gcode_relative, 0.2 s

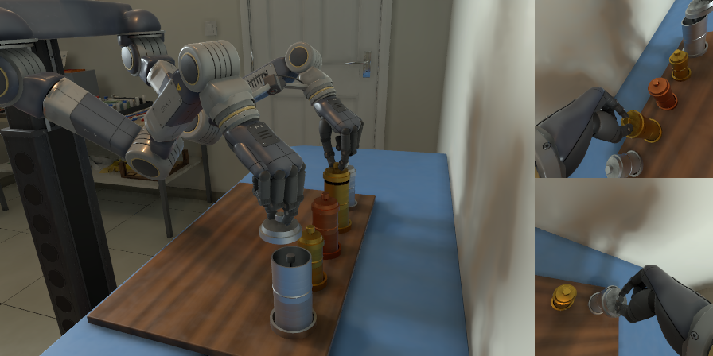R 638 -270 198, 0 0 -100, 92 -39 0, 4, tips 15 32 124, 16 58 126, 6 44 68, -10 41 61, -22 40 55. L 659 47 171, 0 0 -100, -86 51 0, 3, tips 15 -33 125, 16 -59 126, 7 -44 69, -10 -41 60, -22 -40 55. Base. Camera 815 -764 458, -34 87 -36, 94 35 -5

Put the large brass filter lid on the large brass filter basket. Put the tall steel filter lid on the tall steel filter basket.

T1 G91 G1 X4.7 Y-3.4 Z-0.1 A-0.1 B0.2 C8.5 S0.0
T2 G91 G1 X0.0 Y-0.3 Z0.0 A0.0 B0.0 C0.0 S0.0
